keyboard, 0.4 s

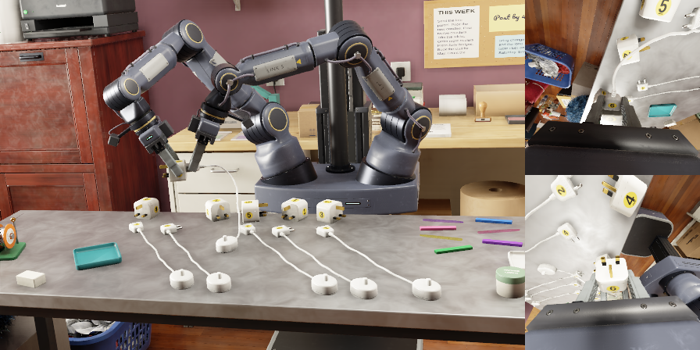R -234 396 1597, 51 86 3, -6 0 100, 49. L -195 391 1599, -43 90 -3, 7 0 -100, 31. Camera 526, -2 26 97, 100 7 0

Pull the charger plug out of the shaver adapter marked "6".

R> x10 L> d23 w2 x31
